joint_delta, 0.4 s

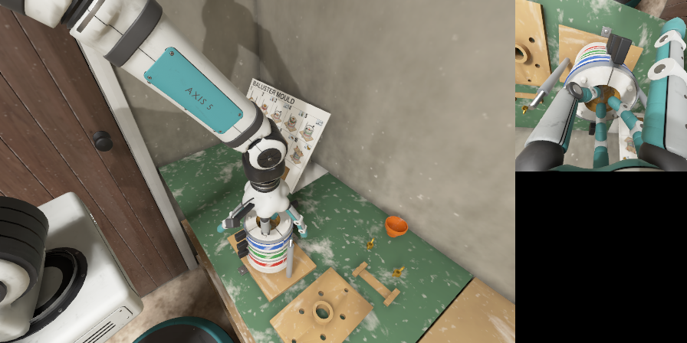R joints 19 15 128 12 33 -68, 466 -108 160, 10 8 -99, 77 63 13, 20, tips 0 -15 146, 109 -35 133, 12 16 148, -11 15 148, -86 -28 147. Torso joints 733. Base. Camera 207 -376 645, 50 56 -66, 71 -70 -6

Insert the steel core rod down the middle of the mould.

R500475497492528510502t500496500i501499500m500500499r500500500l500500500 B500500500
